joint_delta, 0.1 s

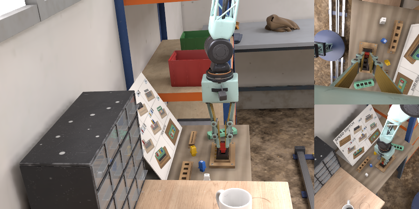R joints -13 37 132 1 11 -78, 577 122 85, 0 0 -100, 100 0 0, 17. Torso joints 160. Camera 501 1430 804, 20 -90 -39, -98 -18 -10

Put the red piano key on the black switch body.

R500505501500494500491
